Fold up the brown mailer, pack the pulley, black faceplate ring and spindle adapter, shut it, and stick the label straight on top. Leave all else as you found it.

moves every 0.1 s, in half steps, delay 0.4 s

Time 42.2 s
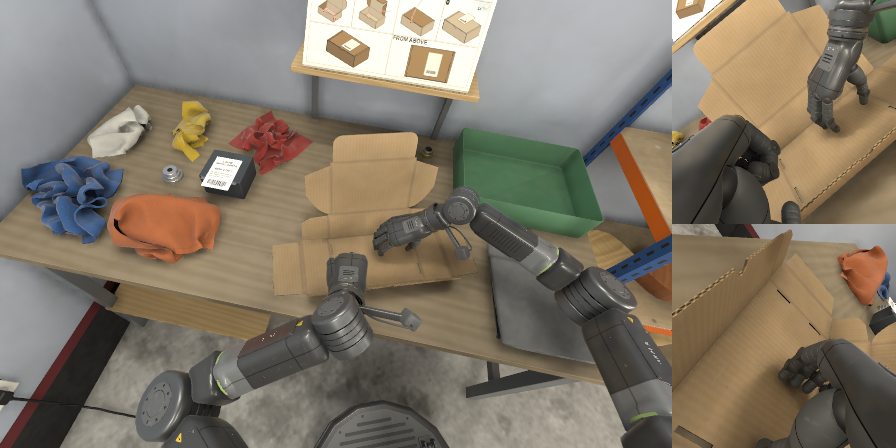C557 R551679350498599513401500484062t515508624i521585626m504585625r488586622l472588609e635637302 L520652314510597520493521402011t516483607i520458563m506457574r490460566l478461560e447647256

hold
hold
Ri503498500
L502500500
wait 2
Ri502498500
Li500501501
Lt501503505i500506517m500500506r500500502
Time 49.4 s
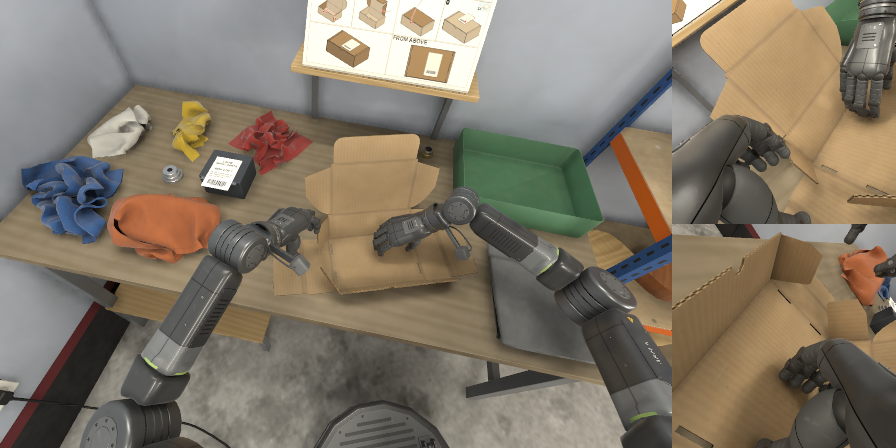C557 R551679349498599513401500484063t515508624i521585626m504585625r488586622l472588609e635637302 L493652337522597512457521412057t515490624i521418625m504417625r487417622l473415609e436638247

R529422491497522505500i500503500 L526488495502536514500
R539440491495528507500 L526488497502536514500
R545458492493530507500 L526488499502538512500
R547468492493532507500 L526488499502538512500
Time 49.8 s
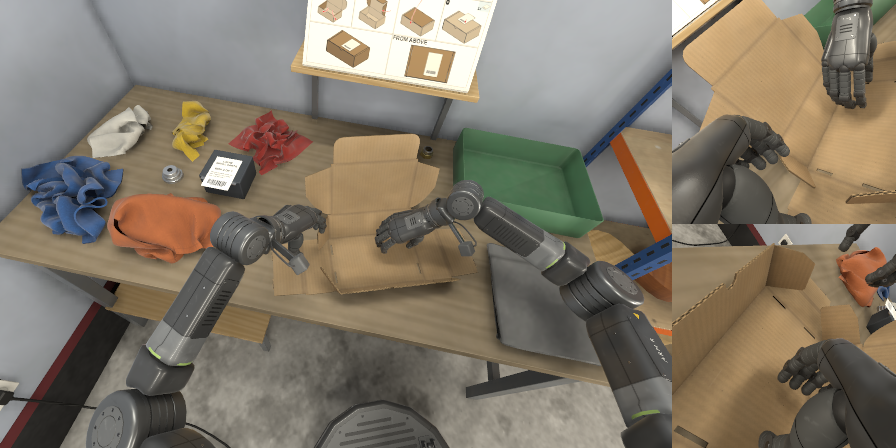C557 R552671349501599513401503485048t515518624i521580625m504582625r488583622l472585609e636632303 L495651338518598510443519420062t515491624i521415625m504414625r487414622l473412609e438637250

R546474494493532507500 L524486498502536514500
R545478492495532507500 L524486498502536514500
R545478492495532507500 L524488498502536514500
R547480492495532507500e550490473 L524488498502536512500
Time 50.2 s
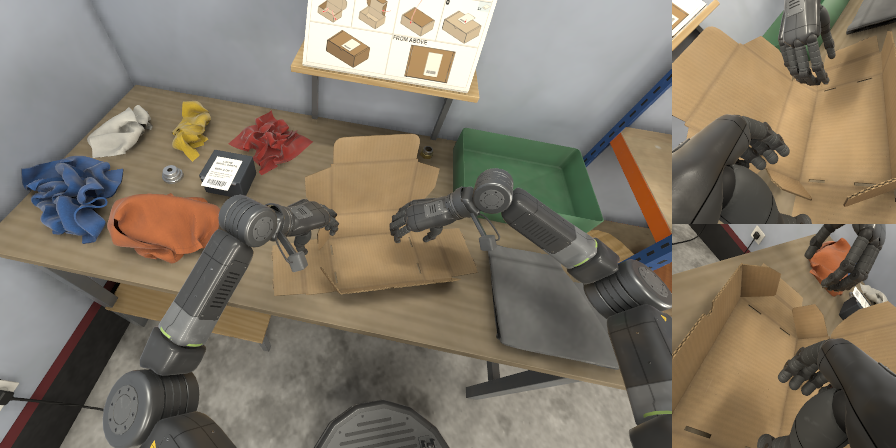C557 R558659347499600510400499503057t515511624i521583625m504583625r488583622l472585609e645628302 L500649337512599508423514437062t515492624i521415625m504414625r487414622l473412609e442635257

R546480494493532507500e546488473 L524488498502536512500
R545482492493530507500 L526490497502536512500
R534494484496534509500 L543514504504528511500
R521514472496536511500 L566546515504516509500
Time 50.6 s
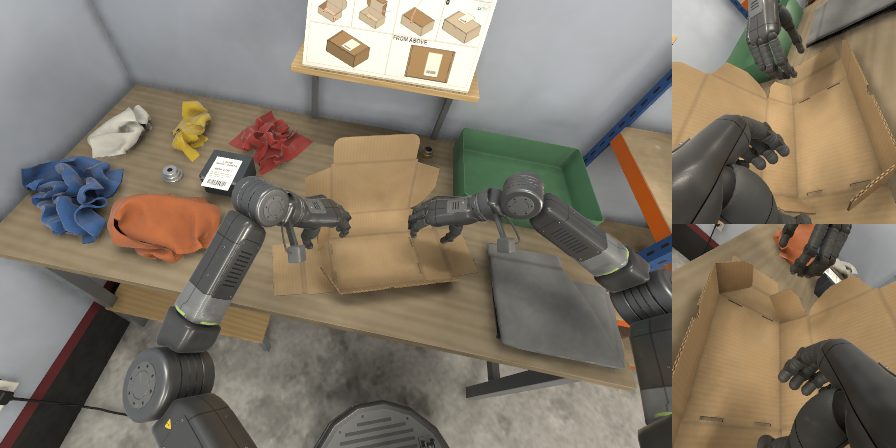C557 R567654346496600507403495525057t515511624i521583625m504583625r488583622l472585609e655627297 L504647337505600507409507459062t515492624i521415625m504414625r487414622l473412609e447632264

R512526463494538513500 L575576519503506508500
R509530462494538513500 L569588522505502505500e540532517
R509528462494538513500 L546598516
R509528462494538513500 L523602512502502502500
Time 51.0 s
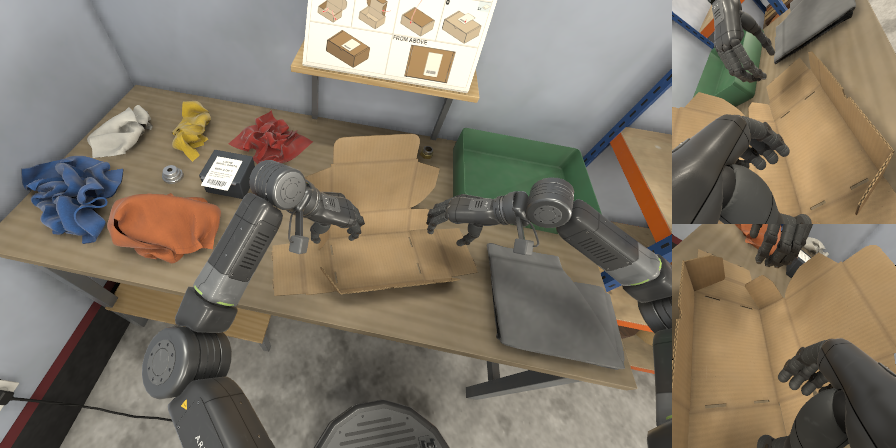C557 R576651344492600504412491546057t515511624i521583625m504583625r488583622l472585609e664625291 L510646338498600509402500481062t515492624i521415625m504414625r487414622l473412609e453630271

R509528462494538513500 L505592507
R507528462494538513500 L501568504
R509528462494538513500 L498548502
R509526462494538513500 L498538500
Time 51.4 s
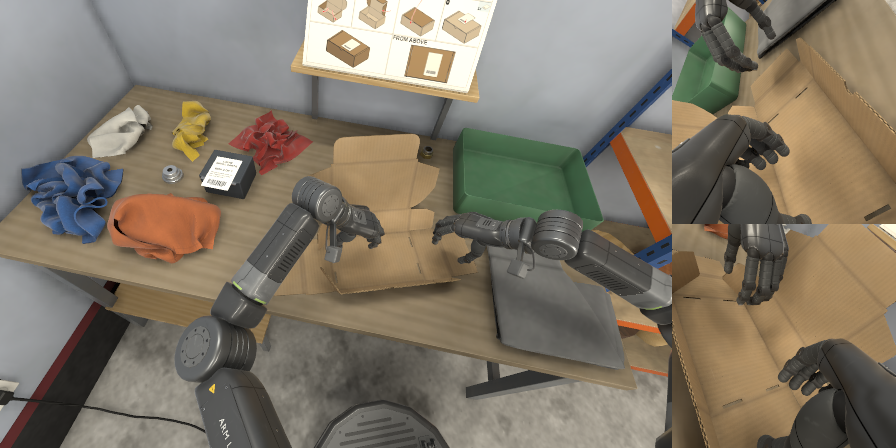C557 R578656338485599504426486565057t515511624i521583625m504583625r488583622l472585609e672628284 L522660342495599511401496484062t515492624i521415625m504414625r487414622l473412609e461636274

R505518473496526509500 L498524500
R500508488499512504500
Li499497501
hold
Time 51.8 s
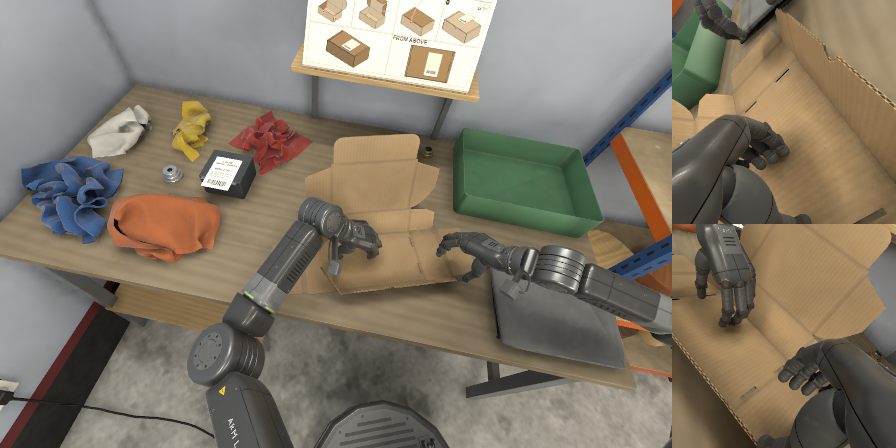C557 R580663330476597505450483585057t515511624i521583625m504583625r488583622l472585609e677631277 L524678344494599511401496485062t515492624i521415625m504414625r487414622l473412609e463643273

Li499496501
hold
Li500495501
R496498503
